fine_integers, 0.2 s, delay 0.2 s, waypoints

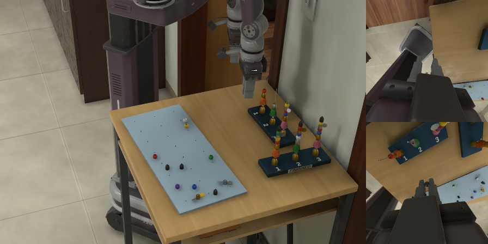R 409 -233 957, 0 -1 -100, 55 -83 1, 12. L 256 24 907, -1 1 -100, 48 -88 -1, 26. Camera 889 -1619 1937, -36 71 -60, 89 46 1
40883,-23266,95696,29955,9067,-61,1245,25603,2365,90732,-30380,-7702,119,2645

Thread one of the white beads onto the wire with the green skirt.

47133,-17369,98068,30086,8856,-2,955,25592,2307,90760,-30329,-7902,118,2645
